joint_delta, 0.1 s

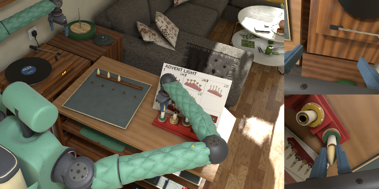R joints 110 55 -109 108 -80 83 161, 746 -300 130, 0 0 -100, -94 34 0, 18. L joints 110 57 -97 76 98 -102 20, 860 545 290, 0 0 -100, 0 100 0, 110. Torso joints 496. Camera -398 -708 1361, 66 32 -69, 49 -87 6

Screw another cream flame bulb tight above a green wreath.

R500501500500500501496515
